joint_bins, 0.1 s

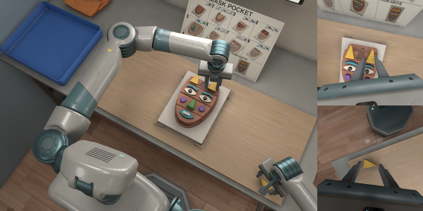R joints 71 80 -89 134 -105 80 -96, 384 -405 43, -1 0 -100, 48 88 0, 68. L joints 91 9 -96 82 92 -84 -88, 631 -40 121, 0 0 -100, 33 -95 0, 35. Torso joints 693. Base. Camera 66 -211 1264, 30 26 -92, 51 -86 -8

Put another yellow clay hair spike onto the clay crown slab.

127 128 128 128 127 127 128 135 127 128 128 128 127 129 128 58 128 128 128 128
